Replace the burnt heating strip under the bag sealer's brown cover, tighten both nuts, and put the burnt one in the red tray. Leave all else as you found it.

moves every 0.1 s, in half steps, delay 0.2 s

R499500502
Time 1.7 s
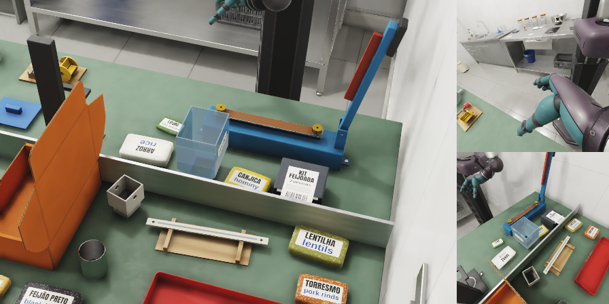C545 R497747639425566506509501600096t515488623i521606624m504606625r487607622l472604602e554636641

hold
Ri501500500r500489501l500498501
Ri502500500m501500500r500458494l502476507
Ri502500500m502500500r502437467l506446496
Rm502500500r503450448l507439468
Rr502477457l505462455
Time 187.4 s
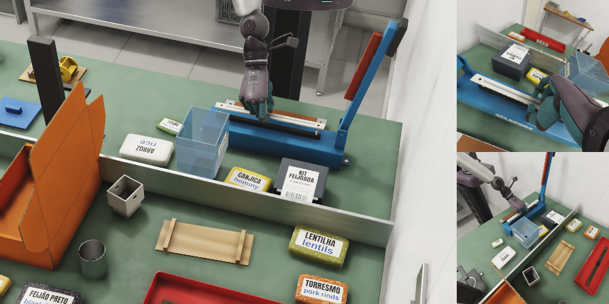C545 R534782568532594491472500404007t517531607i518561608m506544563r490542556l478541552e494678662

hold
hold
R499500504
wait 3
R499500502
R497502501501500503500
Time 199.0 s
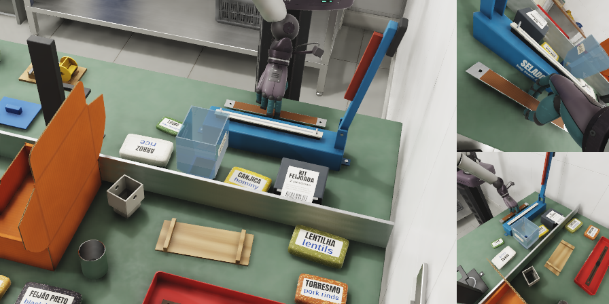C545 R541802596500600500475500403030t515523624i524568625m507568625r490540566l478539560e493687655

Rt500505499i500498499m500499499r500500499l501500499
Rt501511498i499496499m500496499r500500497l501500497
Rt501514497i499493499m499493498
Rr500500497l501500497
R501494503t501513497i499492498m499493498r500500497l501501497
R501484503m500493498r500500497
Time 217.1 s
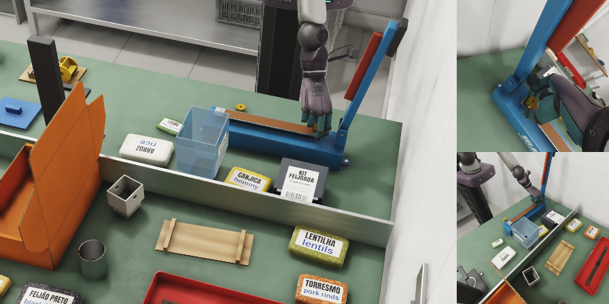C545 R566782560500600499527499404030t515524624i524569625m506569625r490541563l478540556e539663639

R496496502498360499500l501500501
R495498504498358499500r500499501
R496500502499358497500
R498500503501358498500l500499501
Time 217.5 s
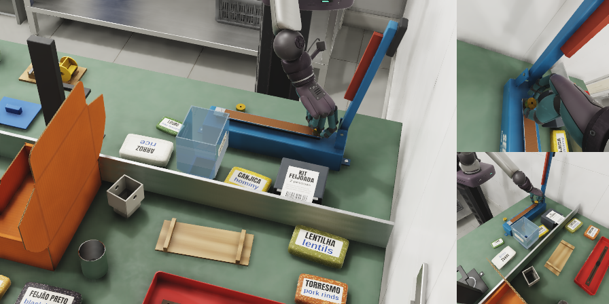C545 R566782559501600499583499445029t515525625i524569625m506569625r490541565l479540558e527673636

R499500502500358500500m500501500e534604424
R498500503502360501500
R499500504502360501500
R501500503502366501500
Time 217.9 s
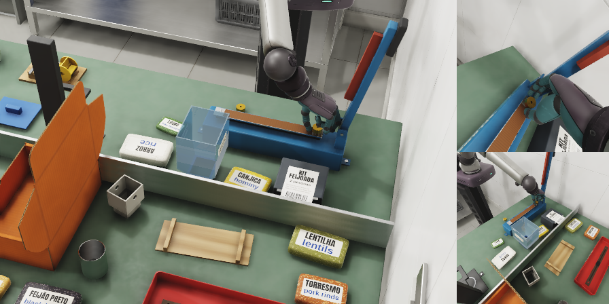C545 R566782559502600499599498515029t515525625i524569625m506569625r490540566l479539559e529687625

R501500503502382501500
R503498502503408499500
R503498502503442499500
hold
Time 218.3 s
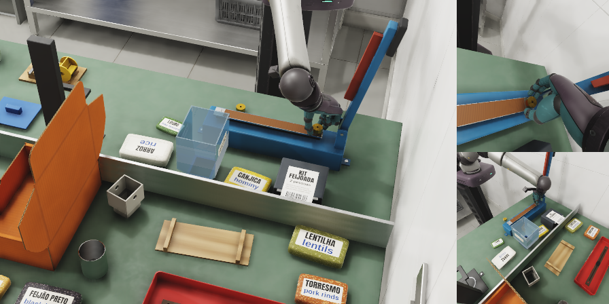C545 R565782559501600500568499573029t515525625i524569625m506569625r490540566l478539559e540700617

R501500503500488500500
hold
hold
R501498503
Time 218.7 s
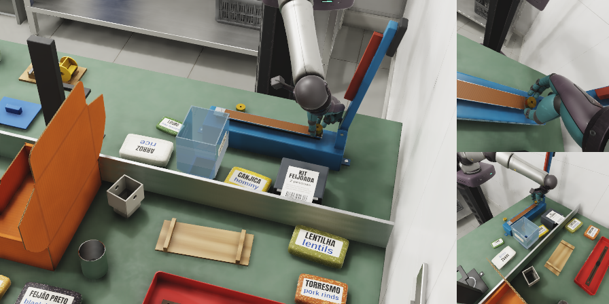C545 R565782559501600502553498585029t515525625i524569625m506569625r490540566l478539559e543703616

Rt500507500i500495500m500495500
hold
Rt500502500i500494500m500495500
Ri500494500m500495500
Rt500505499i500499500m500499500
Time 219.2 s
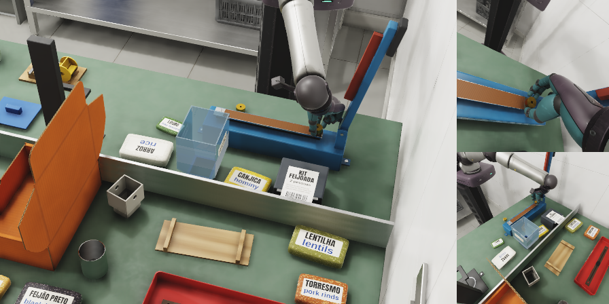C545 R565782559501600501553498585023t515527625i524565626m506565625r490540566l478539559e543703616

Rt501512497i499498499m500498499r500500499l500500499
Rt502519495i498495498m500495497r500500497l501501498
Rt502522493i498492497m500492496l501501497
R501498503500510500500t502520494r500500497
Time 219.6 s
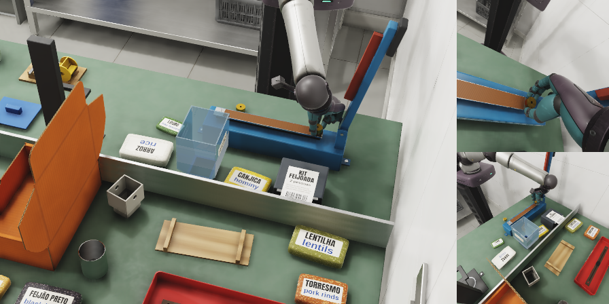C545 R566782559501600501553498585021t515528625i524563626m506564626r490540565l478539559e543703616

R501498503500534500500r500500497l500500498
R501498503500564500500r500500497l500500498
R501498503500596500500r500500497l500500498
R499498504498620499500
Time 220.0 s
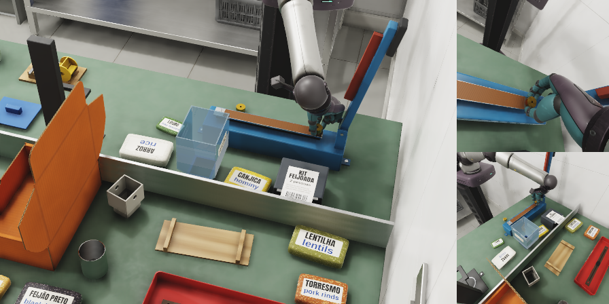C545 R566782559501600501560498580019t515529625i524563625m506563625r490540561l479540556e541701617

R499498504498634499500r500501497l500501498
R501496503498640499500
R501498503499642497500e456400572
R501498503499642497500r499501499l500501498
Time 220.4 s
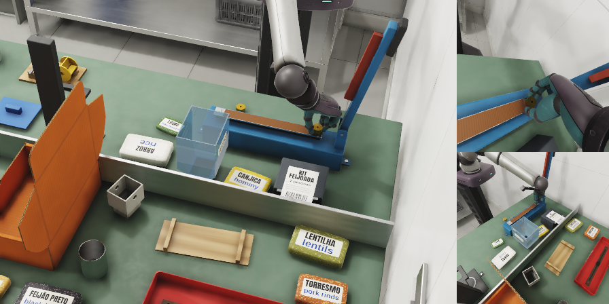C545 R566782559501600500594499533019t515529625i524563625m506563625r490540558l479540553e529688625

R501498503499642497500
R501498503500642500500
R501498503500642500500r500501499
R501498503500640500500
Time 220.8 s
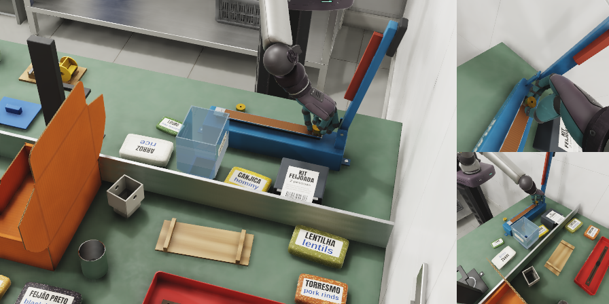C545 R566782559502600499592498461019t515529625i523563625m506563625r490541557l478541551e527673635

R501498503499638502500
R501498503499628502500
R501498503499610502500
R499498502497590501500e643472502
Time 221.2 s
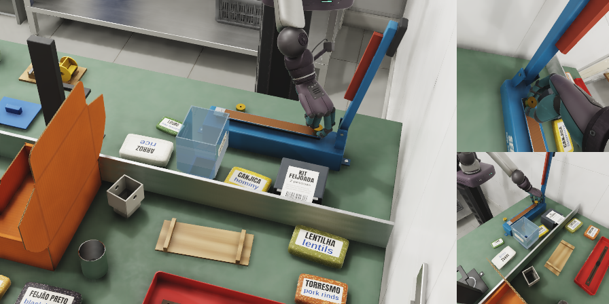C545 R566782560501600499543499410019t514529625i523563625m507564625r490542556l478542551e539663640

R499498502499574502500e646486504
R499498502499566502500e654498507
R500496500499564502500
R500496500499564502500
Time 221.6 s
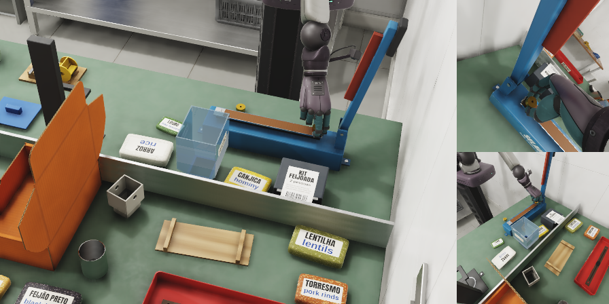C545 R566782560501600499495499400019t514530625i524564625m507565625r490542556l478542551e560659640

R500496500499558502500
R499498502499540502500
hold
R499498502500510500500
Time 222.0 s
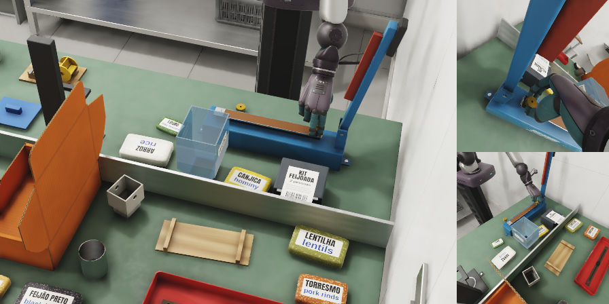C545 R566782560500600498464498407019t515530625i524564625m507564625r490542556l478542551e571660641

hold
hold
hold
hold
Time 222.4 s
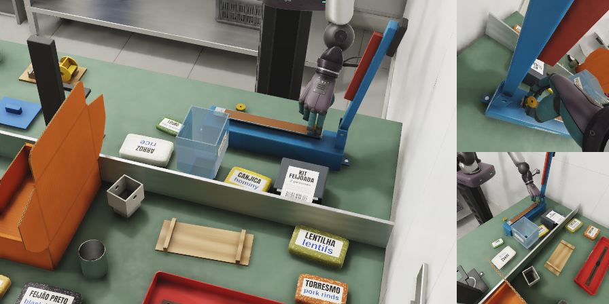C545 R566782560499600498458498409019t515530625i524564625m507564625r490542556l478542551e571660641

R499498502500498500500t501512497i499494498m499494498
R499496502500492500500t500503500i500499500m500499500
R499496502500478500500t500498500i500502500m500502500
R499496502498462499500t500497500i500504500m501504500
R499498502500448500500t500496500i500504500m500504500e471494500
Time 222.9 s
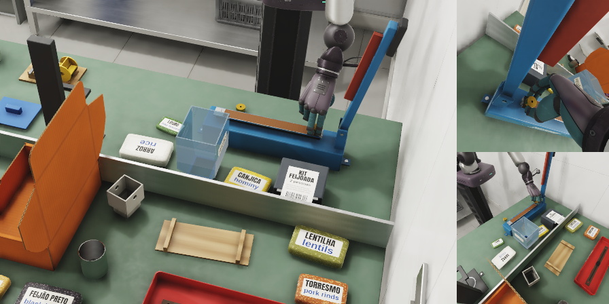C545 R566782560499600498459498409021t515529625i524564625m506565625r490542556l478542551e570660641

R498500503500440500500m500502500e422496494
R497502505500434500500i500501500
R497500505500432500500t500499499r500500503l500499504
R498496503498426499500r500499504l500499503
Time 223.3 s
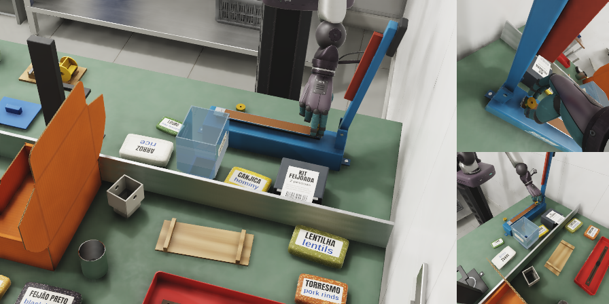C545 R566782559499600498484498401029t515525625i524569625m506569625r490542556l478542551e562659640

R500494500498406499500r500498507l501498506
R498494499498386499500l500500503
R497496501498370499500m500501500r500499505l500500503
R494496501498364499500r500500502l500500502e401566479
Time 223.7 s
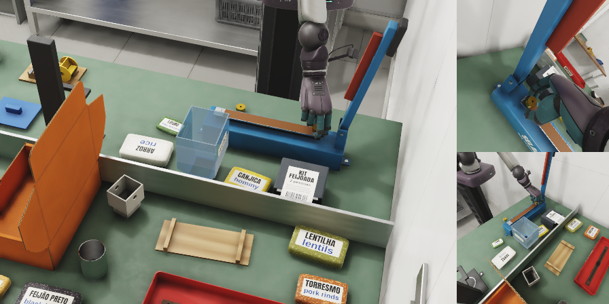C545 R566782560500600498525498403029t515524624i524568625m506569625r490540562l478540556e540663640

R495498504500360500500r500500502
R495498504500360500500
R496500502500358500500l501500501
R499500504501358498500
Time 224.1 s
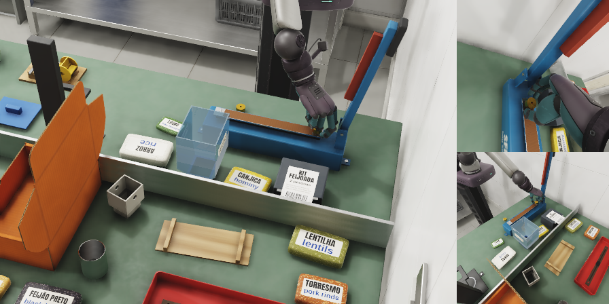C545 R566782559501600499581499442030t515524624i524568625m506569625r490540566l478540558e527672636

R499502502500358500500l501499501
R498500503503358499500
R499500504502358501500
R499500504502364501500
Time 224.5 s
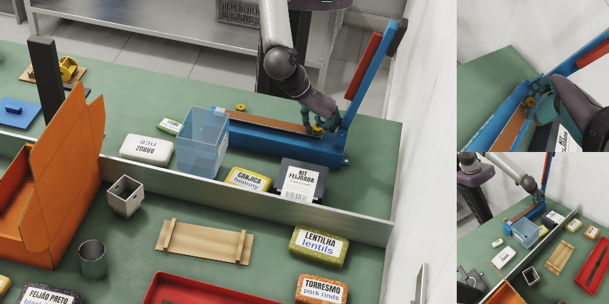C545 R566782559502600499599498511030t515524624i524569625m506569625r490540566l479539559e528687626

R502500504502380501500
R502498504502402501500
R503498502502436501500
R503498502502464501500
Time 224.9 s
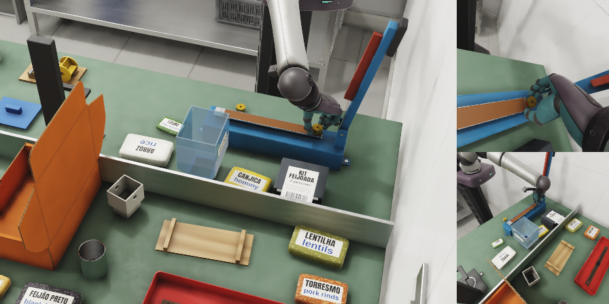C545 R565782559501600500570499572030t515524624i524569625m506569625r490540566l479539560e538700618

hold
hold
hold
hold
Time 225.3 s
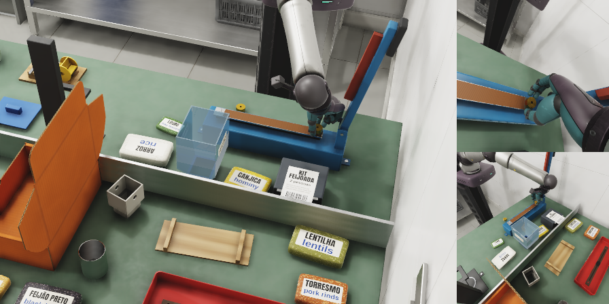C545 R565782559501600501553499585030t515524624i524569625m506569625r490540566l479539560e543703616

Rt500504500i500495500m500495500
hold
Rt500504500i500495500m500495500
Rt500499500i500495500m500495500
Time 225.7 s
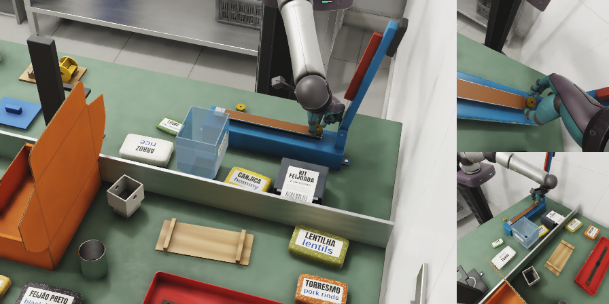C545 R566782559501600501553499585026t515526624i524566625m506567625r490540566l479539560e543703616

Rt501500500i500499500m500499500
Rt501507499i499497499m500498499r500500499l500500499
Rt501515497i499495498m500496498r500500497l500500497
Rt501518495i499492497m499493497
R501498503500508500500t501516495r500500497l501500497
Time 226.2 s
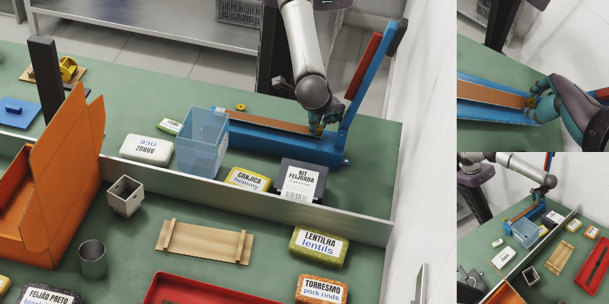C545 R566782559501600501553499585021t515528624i524563625m506564625r490540565l479539558e543703616

R501498503500530500500t501517495i498491497m500491497r500500497l501501497
R501498503500558500500r500500497
R501498503498590499500m500492497r500500497l500500498
R498498503498614499500i499491498r500500497l500500498e424422548
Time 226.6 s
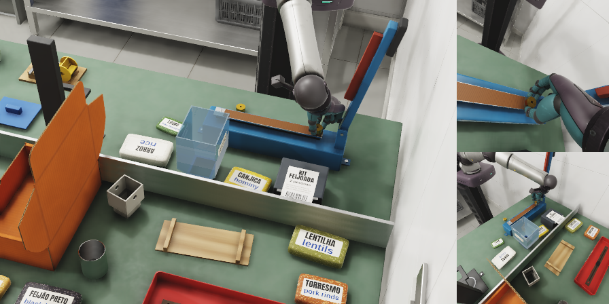C545 R566782559500600501562499579019t515529624i524562625m507563625r490540561l479540555e540701617

R499498502498630499500
R501498503499638497500
R501498503501642498500r500501498l500501499
R501498503499642497500
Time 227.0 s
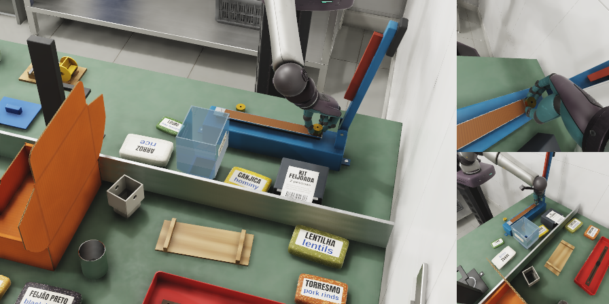C545 R566782559501600500596499528019t514528624i524562625m506563625r490540558l479540553e529689625

R499498502500642500500
R499500502498642499500t503517495r499501499l500501499
R499500502500642500500
R499500502499642502500
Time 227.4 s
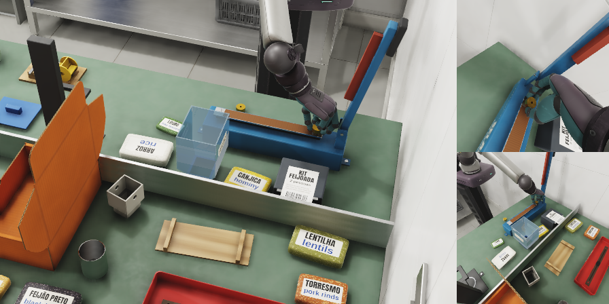C545 R566782559502600500590498456019t513528624i524561625m506563625r490541557l478541552e526674635

R499500504499640502500t504518495r500502499
R499500504499634502500
R499500504499618502500e658454505
R499500504499600502500
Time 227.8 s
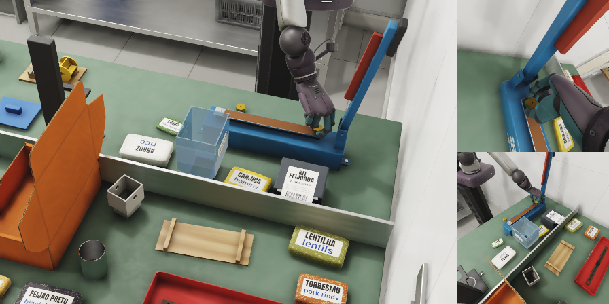C545 R566782559501600499538499407019t513529624i524561625m506563625r490542556l478541551e537664640

R499498502499588502500e664484504
R499498502498582503500t506517495e633494503
R500498500498582503500
R501500503499570502500
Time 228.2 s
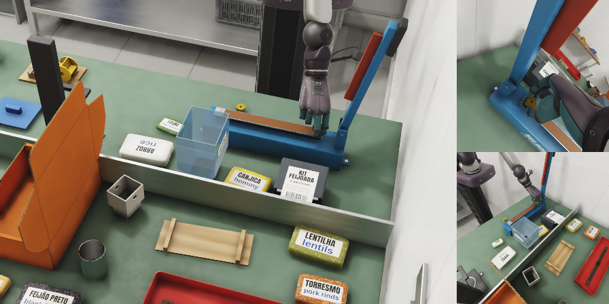C545 R566782559501600498488499401019t514529624i524562626m506564625r490543556l478541551e560659640

hold
R501500503502524501500
hold
hold
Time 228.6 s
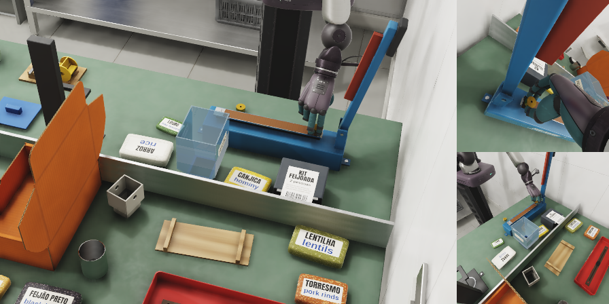C545 R565782559499600498459498409019t515529624i525562626m506563625r490543556l478541551e567660640

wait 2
Rt503516495i498490496
Rt501508498i499495499m500496499
R501500503500496500500t501500500i500500501m500499500
R499498502498482499500t500498500i500502500m500502500
R499498502498460499500t500496500i500504500m500504500
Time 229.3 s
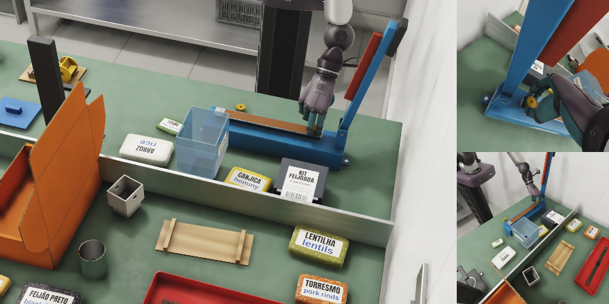C545 R566782559499600498458498409020t515529624i525563626m506564625r490543556l478541551e567660640

R499500502500440500500t500496500i500504499m500504499e458494501
R498500503500426500500
R497500505503418499500t500499500i500504500r500499502l500499501
R497498505501410498500i499502500m500501500r500497503l501497503
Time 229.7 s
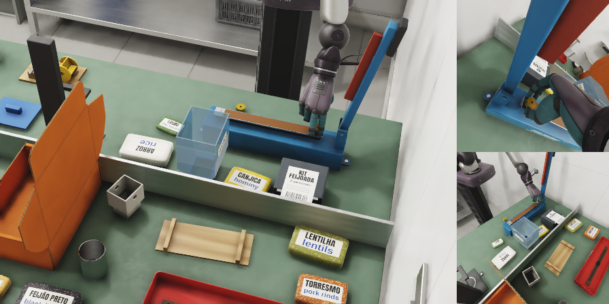C545 R566782559499600498477498403028t515525624i525567626m506568625r490543556l478541551e563660640

R498496503500396500500r500498506l501498505
R499496502498380499500r500499504
R496494499498368499500r500500503l500500502e372554489
R496494499498362499500r500500502l500500502
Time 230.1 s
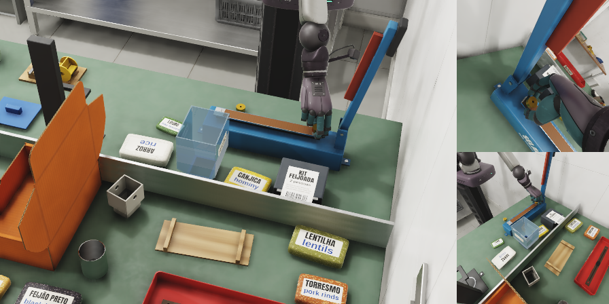C545 R566782560500600499524499403030t515524624i524569626m506569625r490540560l479539555e541662639

R494496501498360499500r500500502
R495498504499360497500r500500502e460580452
R493498503499360497500r500500502l501500502
R499500504501358498500m501502501r500500502
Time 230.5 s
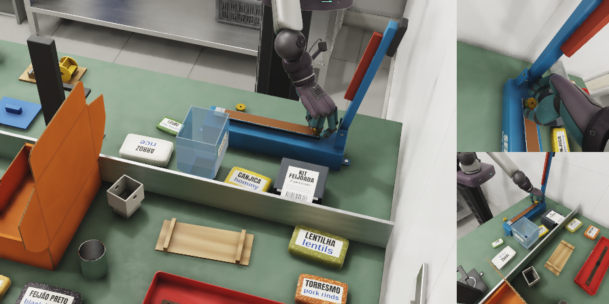C545 R566782559500600499581499442030t515524624i524569626m506568625r490540563l478539557e528672636

R501500503500358500500r500500502
R499500502500358500500l500500501
R499500502500358500500
R501500503502364501500
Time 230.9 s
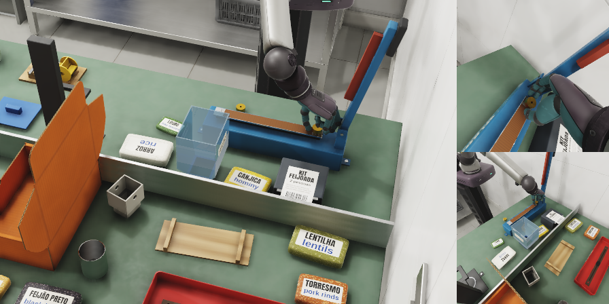C545 R566782560502600500599498511030t515524624i524569626m507569625r490540566l479539559e530686626

R502498501502378501500
R502498501502402501500
R503498502503436499500
hold
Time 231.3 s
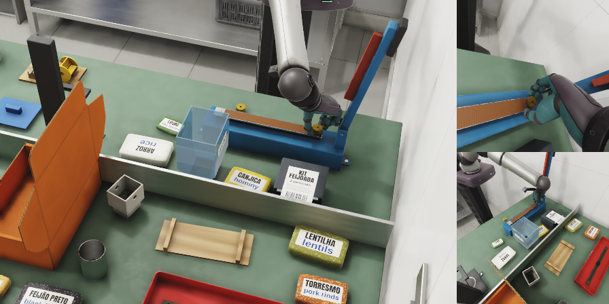C545 R565782559501600500570499572031t515524624i524569626m507570625r490540566l479539560e540700617

hold
R501498503
R501498503500498500500
hold
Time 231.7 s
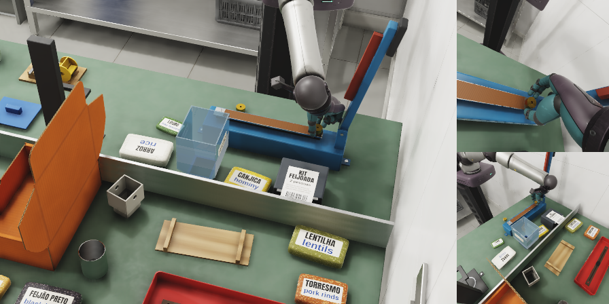C545 R566782559501600502553498585031t515524624i524569626m507570625r490540566l479539560e544703616

hold
Rt500505500i500494500m500495500
hold
Ri500494500m500494500
Rt500499500i500494500m500494500
